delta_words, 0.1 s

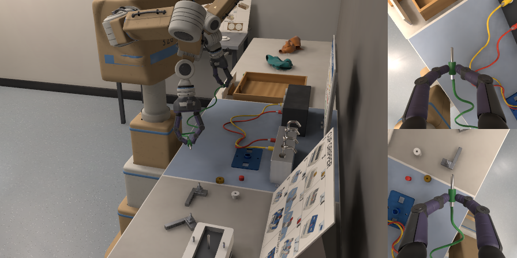R -31 646 1168, 3 94 -34, -99 0 -10, 8, tips 0 -13 145, 0 12 146. L 123 642 1675, 25 95 16, 69 -6 -72, 8, tips 0 12 145, 0 -12 146. Base. Camera 1647, -1 46 89, 100 2 0

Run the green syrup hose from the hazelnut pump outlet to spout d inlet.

R right 25 up 34 away 1 ccw 9 close 8t500528484i500459471 L right 20 up 33 near 18 tipnear 1 cw 8 close 8t500467479i500546464 B500500500
